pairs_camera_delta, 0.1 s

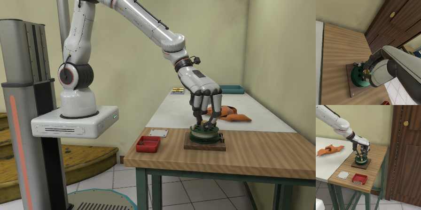R 163 57 767, 2 97 23, 63 16 -76, 13, tips 21 46 176, 35 80 178, 10 82 178, -15 61 80, -31 60 72. Base. Camera 310, -2 -97 -22

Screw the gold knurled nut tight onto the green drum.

position x=-1 y=+1 z=-1 rotation rx=-0.2 ry=+18.1 rz=+4.7 grip=-13 thumb thumb_x=+4 thumb_y=+32 thumb_z=-12 index index_x=-4 index_y=-16 index_z=-6 middle middle_x=-2 middle_y=-17 middle_z=-8 ring ring_x=+0 ring_y=+0 ring_z=+0 little little_x=+1 little_y=-1 little_z=+1 | base forward=+0 left=+0 turn_left=+0.0
